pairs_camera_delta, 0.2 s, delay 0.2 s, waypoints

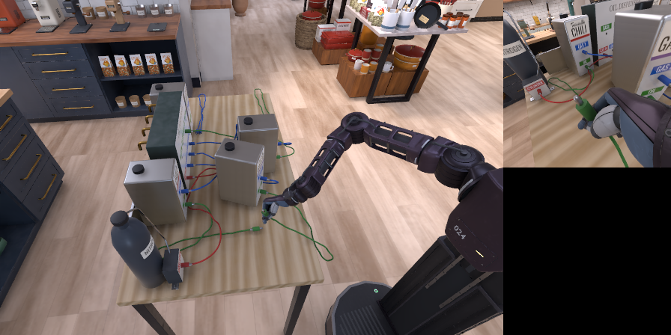R 44 188 955, -38 92 7, -67 -33 66, 0, tips 8 43 100, 16 33 101, 6 38 52, -9 36 47, -18 35 43. Base. Camera 1830, 0 -70 -71

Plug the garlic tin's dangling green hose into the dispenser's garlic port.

position x=+1 y=+12 z=+12 rotation rx=-0.2 ry=+0.4 rz=-0.1 thumb thumb_x=+6 thumb_y=+3 thumb_z=-1 index index_x=+0 index_y=-3 index_z=-1 middle middle_x=+0 middle_y=+0 middle_z=+0 ring ring_x=+0 ring_y=-1 ring_z=+1 little little_x=+0 little_y=+0 little_z=+0 | base forward=+0 left=+0 turn_left=+0.0
